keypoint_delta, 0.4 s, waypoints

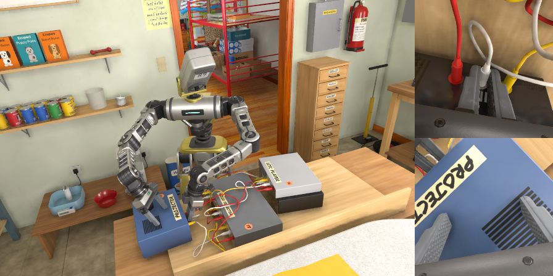R -270 776 850, 46 88 -9, -20 0 -98, 86. L -163 842 892, -31 94 -11, 33 0 -94, 10. Base. Camera 897, -5 47 88, 99 10 0

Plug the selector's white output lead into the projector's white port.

R508521504500501503497500494 L486497494507503514514503494 B500500500
